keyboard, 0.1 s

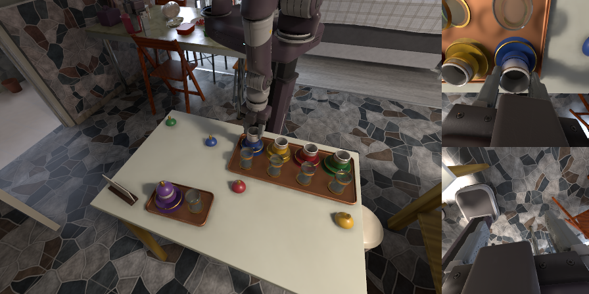R -383 334 1054, 0 100 0, -69 0 72, 94. L 104 540 559, 1 100 1, -85 0 53, 46. Base. Camera 1433, -3 74 67, 100 4 0

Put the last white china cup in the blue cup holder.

L> f6 x8
